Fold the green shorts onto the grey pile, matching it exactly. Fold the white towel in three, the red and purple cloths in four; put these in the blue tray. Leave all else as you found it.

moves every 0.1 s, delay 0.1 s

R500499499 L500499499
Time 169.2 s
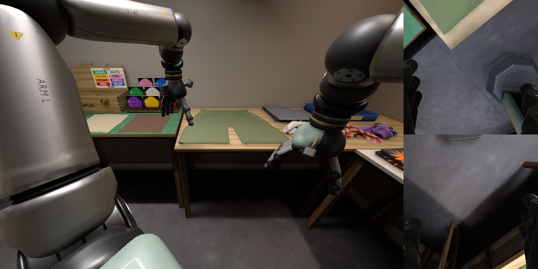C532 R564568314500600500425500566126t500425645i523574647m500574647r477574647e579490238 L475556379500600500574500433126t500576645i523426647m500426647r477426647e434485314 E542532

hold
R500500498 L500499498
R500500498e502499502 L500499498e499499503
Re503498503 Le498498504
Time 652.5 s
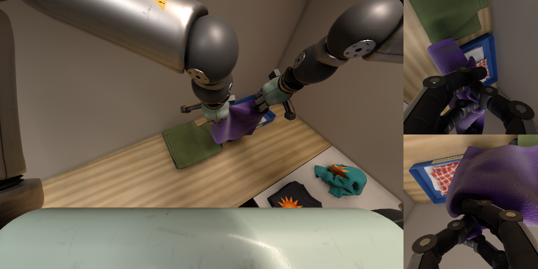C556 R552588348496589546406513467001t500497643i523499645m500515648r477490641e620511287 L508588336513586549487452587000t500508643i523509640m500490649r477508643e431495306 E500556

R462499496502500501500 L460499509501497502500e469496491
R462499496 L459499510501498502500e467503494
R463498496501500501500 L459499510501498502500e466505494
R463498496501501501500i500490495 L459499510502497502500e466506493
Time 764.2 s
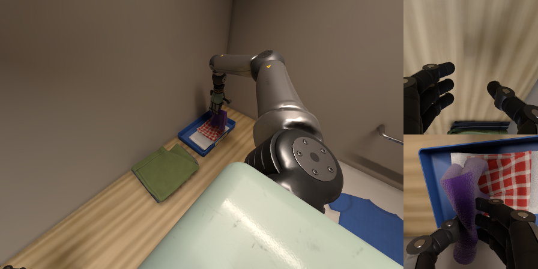C548 R524639429505600505434507425007t500486646i523513647m500511647r477513647e553543363 L372644235513597520425496567043t500531645i523471647m500470646r477471646e378550152 E452548

R491506487
R491506488
R490506488
R491507489
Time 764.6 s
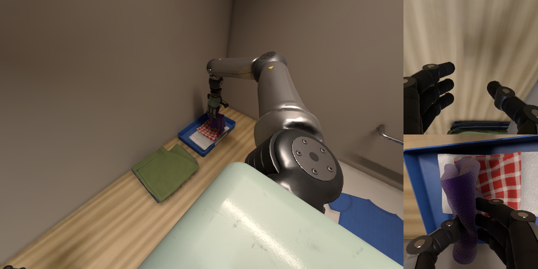C548 R519642424505600505434507425007t500486646i523513647m500511647r477513647e555544363 L372644235513597520425496567043t500531645i523471647m500470646r477471646e378550152 E452548

R492509489499500501500
R493510490
R493510490
R493509491
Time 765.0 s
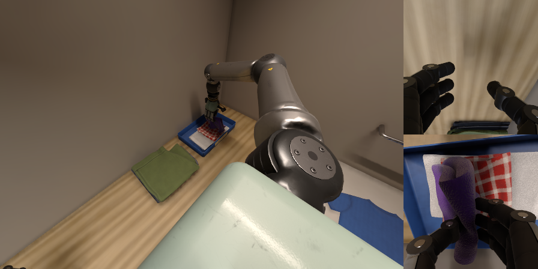C548 R516647420504600504434506425007t500486646i523513647m500511647r477513647e555546363 L372644235513597520425496567043t500531645i523471647m500470646r477471646e378550152 E452548

R493509491
R493510491500500501500
R493510490499500501500
R493511490
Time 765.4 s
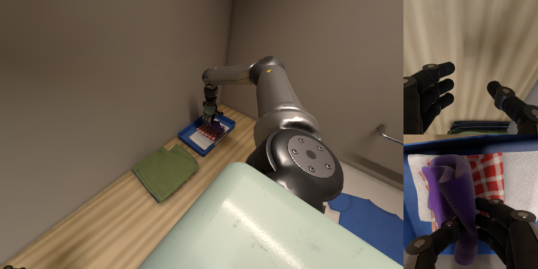C548 R513651416504600504434505425007t500486646i523513647m500511647r477513647e554548363 L372644235513597520425496567043t500531645i523471647m500470646r477471646e378550152 E452548

R493512491499500501500
R494514491
R493514491499500502500
R493513491499500502500
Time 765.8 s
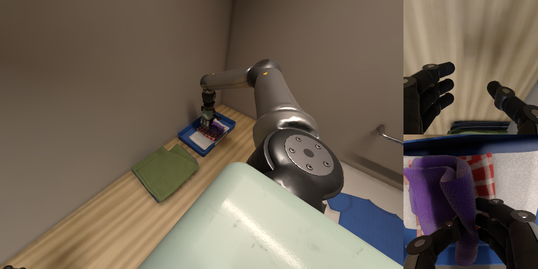C548 R509658413502600502434503425007t500487646i523513647m500511647r477513647e553550363 L372644235513597520425496567043t500531645i523471647m500470646r477471646e378550152 E452548

R494512492499500501500
R496510493499500501500
R497508494499500501500
R497507495499500501500
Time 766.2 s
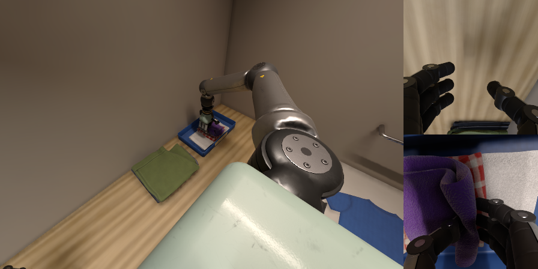C548 R507663410501600501433501425007t500487646i523513647m500511647r477513647e552552364 L372644235513597520425496567043t500531645i523471647m500470646r477471646e379550152 E452548

R497506496
hold
R500500498
R500499499500500501500
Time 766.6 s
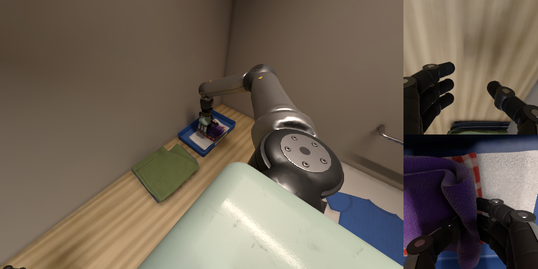C548 R506664409500600500433500425007t500487646i523513647m500511647r477513647e551553364 L372644235513597520425496567043t500531645i523471647m500470646r477471646e379550152 E452548

hold
hold
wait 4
R500499498t500499499i500499500m500501499r500499500
R499499497t500495499i500503500m500505499r500503500
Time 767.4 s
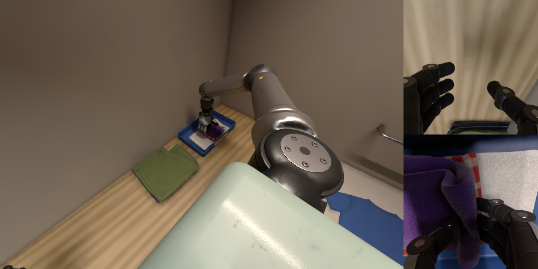C548 R506664409500600500433500425008t500487646i523513647m500512647r477513647e551553364 L372644235513597520425496566043t500531645i523471647m500470646r477471646e378550152 E452548

R498499496t500491499i500507500m500508499r500506500
R498499497t500487499i500510500m500512499r500509500
R498499497t500484498i500511499m500513499r500511499
R498499497t500487500i500512500m500511500r500512500
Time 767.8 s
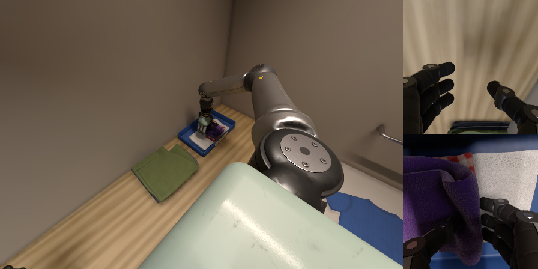C548 R505664408500600500433500425031t500475645i523521647m500524646r477521647e551553364 L372644235513597520425496567043t500531645i523471647m500470646r477471646e378550152 E452548

R499499496i500510500m500508500r500510500
R499499496t500496501
R498499497i500503500m500502500
R498499497e494497502
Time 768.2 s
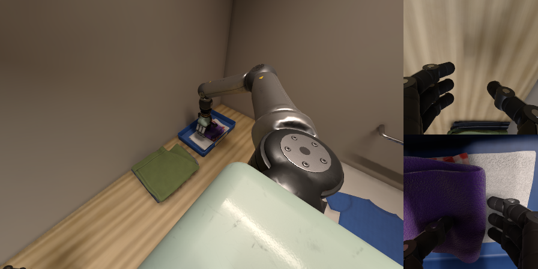C548 R504664407500600500433500425046t500467645i523531647m500531646r477530647e551553364 L372644235513597520425496567043t500531645i523471647m500470646r477471646e378550152 E452548

R498499497
R498498497
R499499497
R499499497
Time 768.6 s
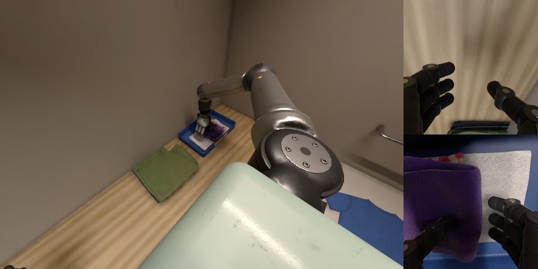C548 R503665406500600500433500425046t500467645i523531647m500531646r477531647e551553364 L372645235513597520425496567043t500531645i523471647m500470646r477471646e378551153 E452548

hold
hold
hold
R498498496t500497500i500504500m500504500r500504500
R495497493t500493500i500507500m500507500r500507500
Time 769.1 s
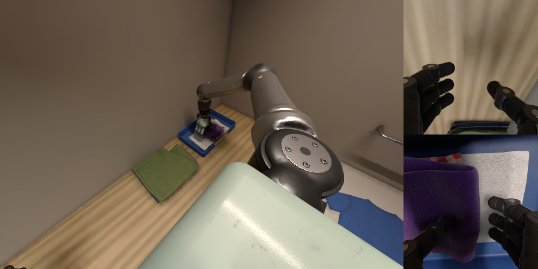C548 R502665405500600500433500425047t500467645i523531647m500531646r477531647e550553364 L372645235513597520425496567043t500531645i523471647m500470646r477471646e378551152 E452548

R494496492t500490500i500510500m500510500r500510500
R494496493t500488500i500511500m500511500r500511500
R494496492t500488500i500512500m500512500r500512500
R494495492t500488500i500512500m500512500r500512500
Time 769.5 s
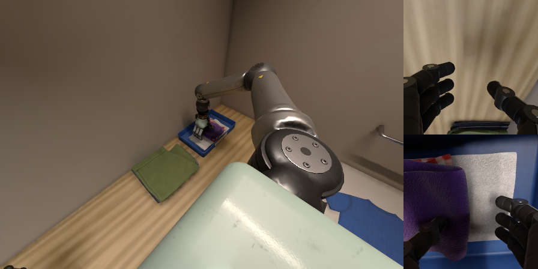C548 R500663402500600500433500425070t500455645i523543647m500543646r477543647e551552364 L372645235513597520425496566043t500531645i523471647m500470646r477471646e378551153 E452548

R498491494499499500500t500490500i500510500m500510500r500510500
R501485495m500506500
R502482496500498500500
R502482496
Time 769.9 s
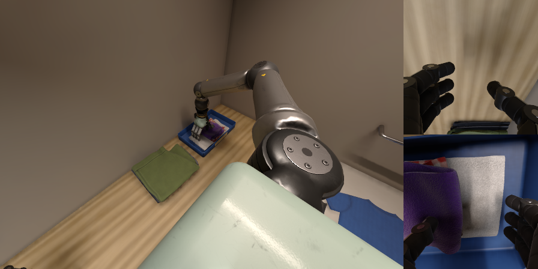C548 R499658400500600500435499424088t500447645i523553647m500553646r477553647e553550363 L372645235513597520425496567043t500531645i523471647m500470646r477471646e378551152 E452548

R502482496500499500500
R503482497500498500500
R513481499
R524480501501499501500
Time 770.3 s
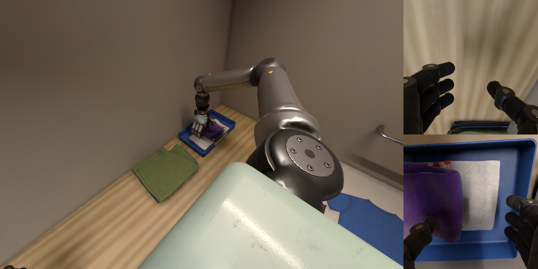C548 R502650399500600500437500423089t500446645i523553647m500553646r477553647e558548362 L372645235513597520425496566043t500531645i523471647m500470646r477471646e379551153 E452548

R530479502502498502500
R531479503502498502500
R530479503501498502500
R529480502501498501500
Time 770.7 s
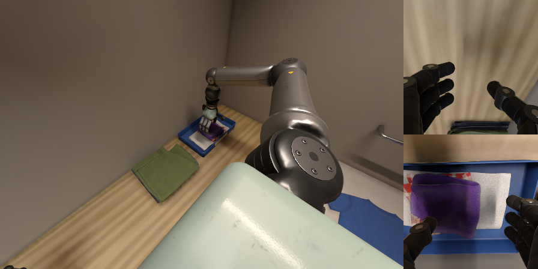C548 R514642401496600502439500421089t500446645i523553647m500553646r477553647e572547357 L371644235513597520425496566043t500531645i523471647m500470646r477471646e378551153 E452548

R529480503501499501500
R527481502501499501500
R517488500501499501500
R506495500
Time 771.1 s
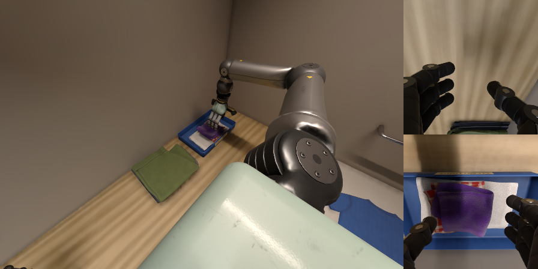C548 R525634402494600504440500420089t500446645i523553647m500553646r477553647e582549352 L371645235513597520425496567043t500531645i523471647m500470646r477471646e378551153 E452548

hold
hold
hold
R501499498
